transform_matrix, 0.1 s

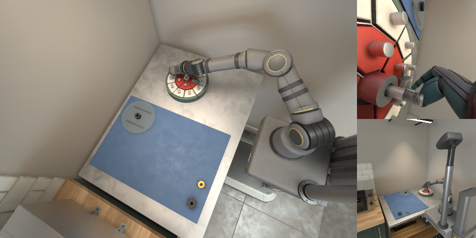R 694 -180 70, 42 -57 -71, 83 56 4, 4, tips 13 26 104, 14 50 105, 5 37 58. Base. Camera 342 320 855, 24 -28 -93, -90 -43 -10
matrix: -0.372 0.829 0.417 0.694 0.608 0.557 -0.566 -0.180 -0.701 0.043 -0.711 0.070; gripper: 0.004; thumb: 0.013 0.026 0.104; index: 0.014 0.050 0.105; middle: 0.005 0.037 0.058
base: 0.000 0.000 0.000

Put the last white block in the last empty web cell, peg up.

matrix: -0.408 0.832 0.377 0.694 0.662 0.554 -0.505 -0.180 -0.629 0.043 -0.776 0.064; gripper: 0.000; thumb: 0.014 0.030 0.104; index: 0.014 0.046 0.104
